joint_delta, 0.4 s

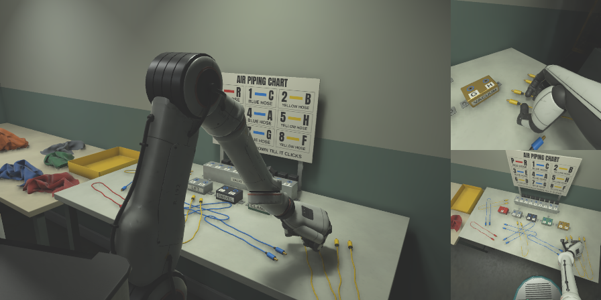R joints 23 12 128 -107 23 159, 594 -274 30, 50 5 -86, 11 -99 0, 9, tips 24 45 155, 25 88 157, 9 62 105, -14 57 94, -31 56 85. Torso joints 471. Base. Camera -350 -231 596, 93 21 -30, 23 -97 1

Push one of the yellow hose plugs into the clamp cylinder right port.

R508525491417482570501t500500500i500500500m500500499r500500500l501500500 B500500500
